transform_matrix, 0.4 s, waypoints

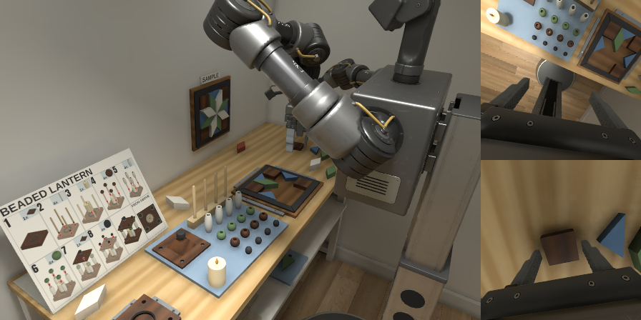R 546 -583 30, 0 0 -100, -99 -17 0, 73. L 299 59 353, 0 0 -100, 18 -98 0, 110. Base. Camera -61 939 779, 47 -75 -47, -84 -54 3
right matrix: 0.167 -0.986 -0.003 0.546 -0.986 -0.167 0.000 -0.583 -0.001 0.003 -1.000 0.030; gripper: 0.073
left matrix: 0.984 0.179 0.002 0.299 0.179 -0.984 0.003 0.059 0.002 -0.003 -1.000 0.353; gripper: 0.110
base: 0.000 0.000 0.000

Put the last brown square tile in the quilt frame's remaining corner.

right matrix: 0.166 -0.986 -0.001 0.547 -0.986 -0.166 -0.001 -0.584 0.001 0.001 -1.000 0.027; gripper: 0.033
